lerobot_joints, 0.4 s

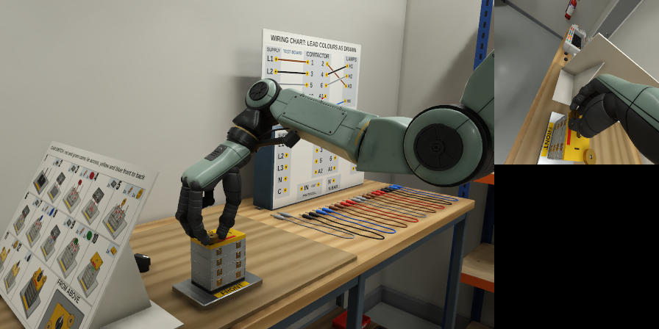R joints -19 31 72 36 -93 -71, 598 314 142, 0 -1 -100, -11 99 -1, 16, tips 19 39 148, 31 75 150, 8 75 149, -13 50 71. Torso joints 796. Base. Camera -62 516 399, 91 -37 -19, -37 -93 2
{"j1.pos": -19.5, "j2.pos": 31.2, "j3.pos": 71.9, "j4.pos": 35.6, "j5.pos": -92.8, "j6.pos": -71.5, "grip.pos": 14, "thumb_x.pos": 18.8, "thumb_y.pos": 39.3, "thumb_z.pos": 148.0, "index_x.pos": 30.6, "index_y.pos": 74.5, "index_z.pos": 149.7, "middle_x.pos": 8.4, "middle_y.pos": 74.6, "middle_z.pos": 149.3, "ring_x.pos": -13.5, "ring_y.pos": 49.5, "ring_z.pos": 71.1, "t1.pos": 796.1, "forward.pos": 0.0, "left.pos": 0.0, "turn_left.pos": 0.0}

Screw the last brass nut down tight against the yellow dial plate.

{"j1.pos": -22.9, "j2.pos": 20.7, "j3.pos": 89.0, "j4.pos": 21.6, "j5.pos": -79.8, "j6.pos": -35.8, "grip.pos": 1, "thumb_x.pos": 21.6, "thumb_y.pos": 50.3, "thumb_z.pos": 144.0, "index_x.pos": 29.7, "index_y.pos": 69.5, "index_z.pos": 147.8, "middle_x.pos": 8.2, "middle_y.pos": 69.5, "middle_z.pos": 147.0, "ring_x.pos": -13.5, "ring_y.pos": 50.4, "ring_z.pos": 68.5, "t1.pos": 796.2, "forward.pos": 0.3, "left.pos": 0.0, "turn_left.pos": 0.0}
